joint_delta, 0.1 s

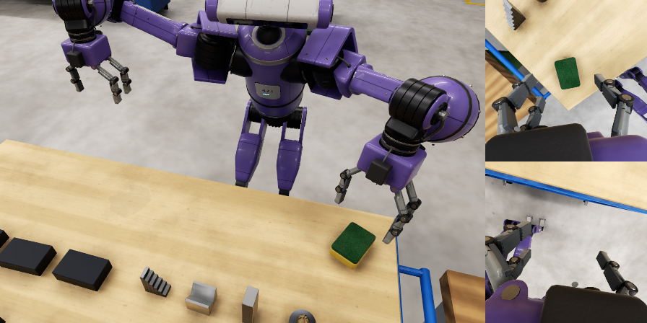R joints 120 124 -67 116 -64 106 -155, 386 -430 1143, 0 0 -100, 0 -100 0, 128. L joints 93 82 -30 94 93 -107 7, 615 318 1117, 18 -9 -98, -47 -88 0, 110. Torso joints 386. Camera 1100 190 1670, -70 -19 -68, -26 96 0

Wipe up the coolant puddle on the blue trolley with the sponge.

done
